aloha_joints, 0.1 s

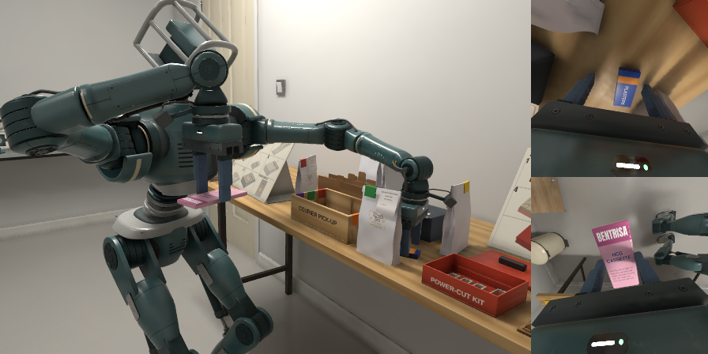R joints 113 53 -90 99 -72 106 -38, 440 -258 254, 0 0 -100, -100 5 0, 53. L joints 90 30 -105 53 -81 78 -155, 609 279 23, 0 0 -100, 6 -100 0, 83. Torso joints 278. Base. Camera 948 -711 435, -63 74 -22, 76 65 0
[1.572, 0.530, -1.824, 0.922, -1.416, 1.369, -2.705, 0.76, 1.979, 0.916, -1.569, 1.732, -1.265, 1.848, -0.658, 0.48, 0.278, 0.000, 0.000, 0.000]

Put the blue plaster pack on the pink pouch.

[1.553, 0.526, -1.826, 0.914, -1.421, 1.350, -2.707, 0.76, 1.980, 0.917, -1.569, 1.732, -1.265, 1.848, -0.658, 0.47, 0.278, 0.000, 0.000, 0.000]
